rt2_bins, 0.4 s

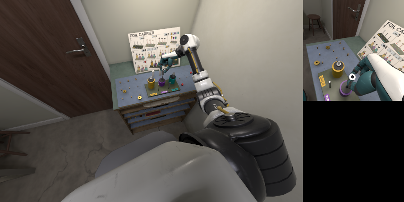R 516 -339 175, -19 33 -93, 87 50 0, 5, tips 15 33 124, 16 60 125, 7 45 62, -10 42 56, -22 42 51. Base. Camera 58 -34 672, 47 -22 -86, -42 -91 0

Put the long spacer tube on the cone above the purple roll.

0 128 129 98 124 128 128 255 128 128 128 128 128 128 128 128 128 128 128 128 128 128 128 128 128 128
